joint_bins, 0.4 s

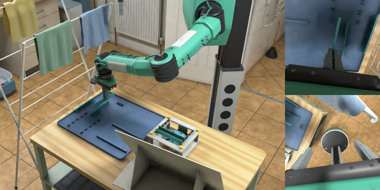R joints 108 25 -86 105 -71 97 -98, 500 -39 1297, 0 0 -100, 0 -100 0, 110. L joints 77 51 -97 97 79 -74 93, 589 303 967, 1 1 -100, 70 -71 0, 3. Torso joints 781. Base. Camera 503 1781 2018, -5 -82 -58, -100 6 1

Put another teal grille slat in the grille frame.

128 128 128 128 128 128 128 255 126 173 126 169 123 132 62 0 128 128 128 128
